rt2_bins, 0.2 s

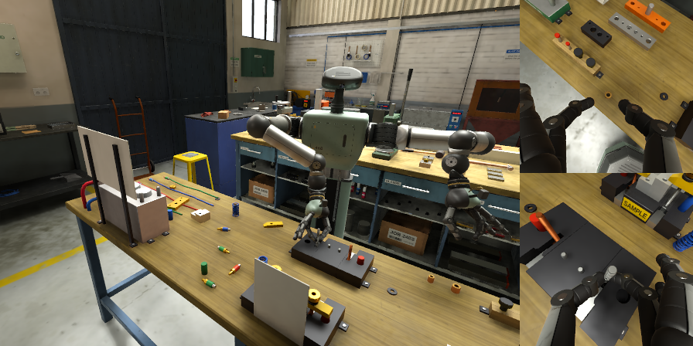R 554 43 71, 65 21 -73, 46 -87 16, 3, tips 0 -10 144, 23 78 145, 0 10 146, -23 83 143. L 524 495 190, 53 21 -82, 37 -93 0, 35, tips 0 27 145, 23 -102 129, 0 -26 146, -23 -102 129. Base. Camera 1442 155 655, -87 -35 -35, -38 93 2

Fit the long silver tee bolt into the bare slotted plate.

0 128 128 128 128 128 128 255 128 121 132 128 128 128 128 139 136 128 128 128 128 128 128 128 128 128 183 128 128 128 128 128 128 128 128 128 128 128 128 128 128 128
